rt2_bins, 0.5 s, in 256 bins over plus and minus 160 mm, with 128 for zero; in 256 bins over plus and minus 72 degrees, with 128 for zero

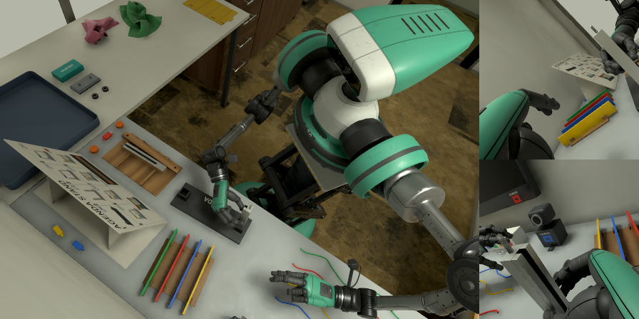R 348 114 105, -54 68 -49, 79 62 0, 21, tips 16 28 125, 24 64 125, 7 64 126, -10 43 56, -22 42 51. L 309 344 109, 60 -35 -72, -55 48 -69, 96, tips 15 12 123, 23 -106 124, 6 -106 125, -10 -40 66, -21 -39 60. Base. Camera 613 360 990, -33 -43 -84, -91 39 16

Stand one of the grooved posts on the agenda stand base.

0 165 73 140 123 124 128 158 128 121 128 128 135 128 128 136 128 128 126 131 128 127 130 128 128 128 128 128 128 0 128 128 128 128 128 128 128 128 128 128 128 128 128 128 128 128 128 128
